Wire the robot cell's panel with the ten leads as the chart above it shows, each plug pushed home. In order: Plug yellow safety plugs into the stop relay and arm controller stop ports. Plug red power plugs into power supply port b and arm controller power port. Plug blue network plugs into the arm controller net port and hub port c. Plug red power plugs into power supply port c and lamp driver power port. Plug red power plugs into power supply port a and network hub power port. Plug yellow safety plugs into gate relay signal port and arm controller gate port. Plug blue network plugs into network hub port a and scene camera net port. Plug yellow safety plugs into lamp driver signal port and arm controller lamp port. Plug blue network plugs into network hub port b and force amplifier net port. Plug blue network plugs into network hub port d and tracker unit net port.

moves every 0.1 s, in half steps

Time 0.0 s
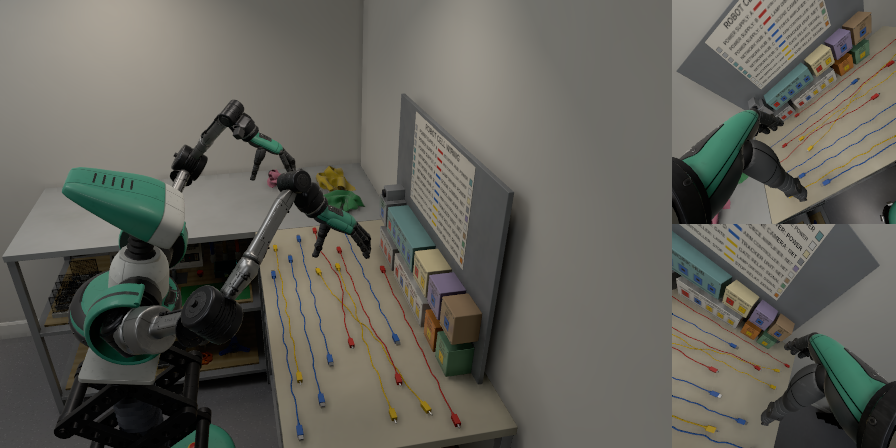C529 R502674533500600499599500514096t515488623i521606624m504606625r487607622l472604602e437673471 L451669633499600500401499485096t515512623i521394624m504394625r487393622l472396602e378675674

hold
Lm500502500
Li498500500m500519499r500511501l500502501
Li496500500m500544485r500542494l502524507
Li495500500m501556462r502564467l506554496
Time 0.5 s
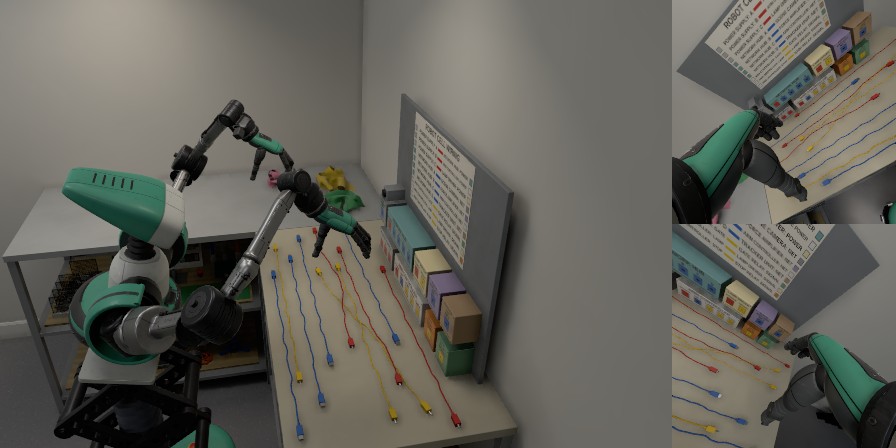C529 R502674533500600499599500514096t515488623i521606624m504606625r487607622l472604602e437673471 L451669633499600500401499485086t515512623i518395624m504427618r487421620l473410608e378675674

Lm502542456r503552448l507562468
Li498500500m502519468r502523454l504539454
Lr501504475l502512462
Lm501501494r500500493
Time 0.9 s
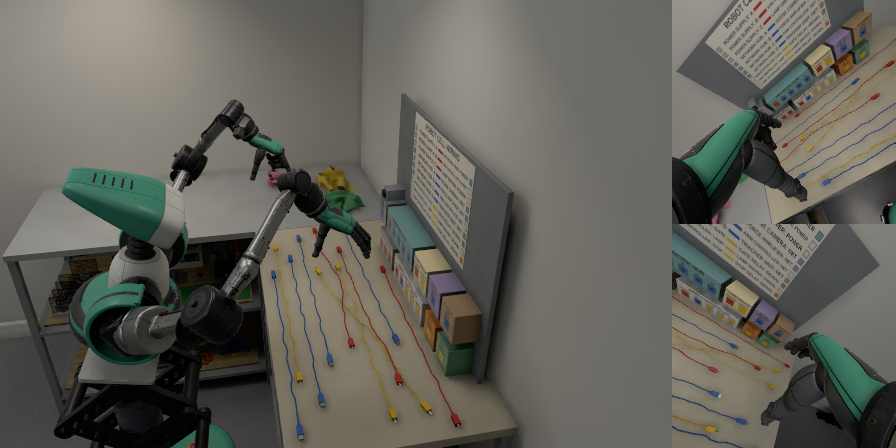C529 R502674533500600499599500514096t515488623i521606624m504606625r487607622l472604602e437673471 L451669633499600500401499485071t515512623i516395624m506457579r490460568l478461563e378675674

Lm500500495r500500498
Rm500498500 Lr500500498l500500498
Ri498500500m500481499r500489501l500498501
Ri496500500m500456485r500458494l502476507 Lr500500499
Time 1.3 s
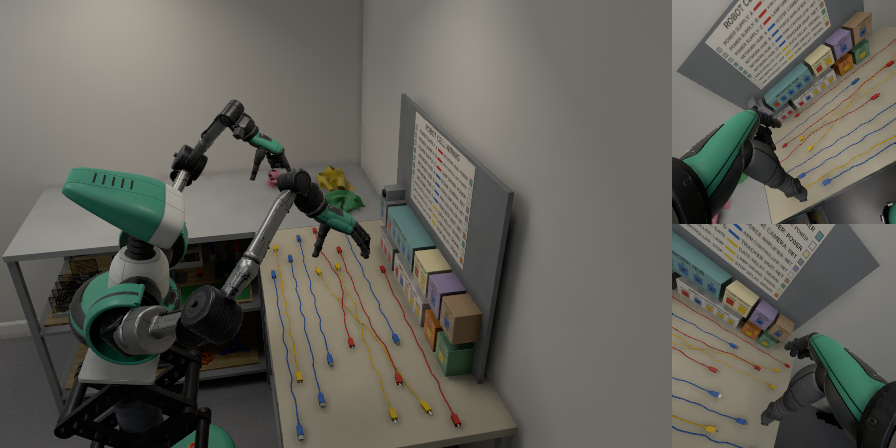C529 R502674533500600499599500514096t515488623i520606624m504595625r487600622l472603603e437673471 L451669633499600500401499485072t515512623i516395624m506457574r490460566l478461560e378675674

Ri495500500m502444462r502436467l506446496
Rm502458456r503448447l507438468
Ri498500500m502481468r502475456l504461454
Rl502488462
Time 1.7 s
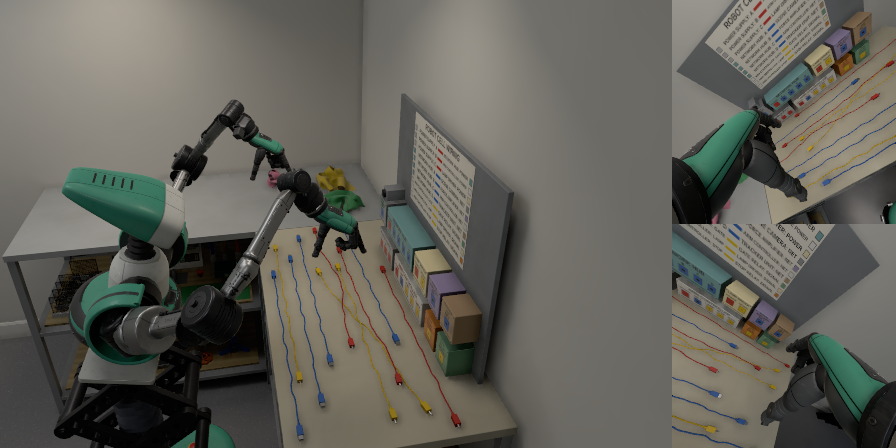C529 R502674533500600499599500514071t515488623i516604624m506544580r490539572l478538570e437673471 L451669633499600500401499485072t515512623i516395624m506457574r490460566l478461560e378675674

Rm500499494l500500484
Rm500500495r500501495l501500495
R500500502
R500502506506500501500
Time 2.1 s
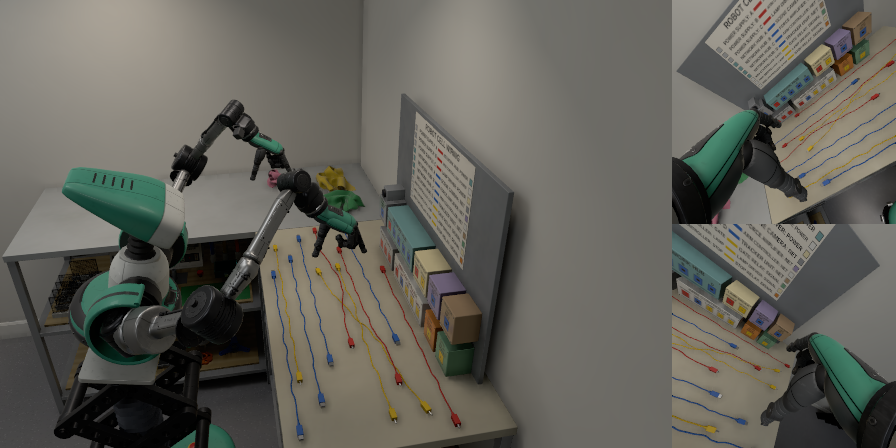C529 R502674533500600500599500514072t515488623i516605624m506544574r490540567l479538560e437673471 L451669633499600500401499485072t515512623i516395624m506457574r490460566l478461560e378675674

R502504517512500501500l500501499
R505506530520502503500e500504498
R504510542530504505500e499502496
R503510554539504508500e501506494
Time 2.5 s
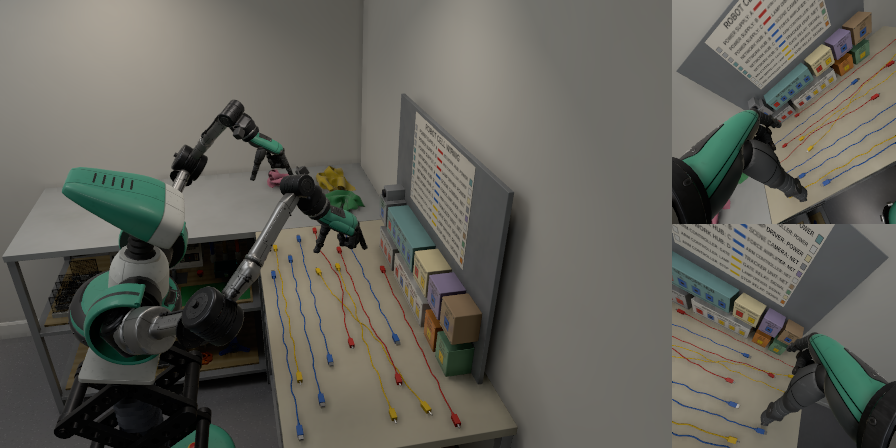C529 R502676541497599517599501513072t515488623i516605624m506544574r490540566l479539560e437674471 L451669633499600500401499485072t515512623i516395624m506457574r490460566l478461560e378675674

R502508565548506512500e503512495
R502504573558508517500e504514493
R501498577566512523500e506516493
R498490580575516531500e504516491
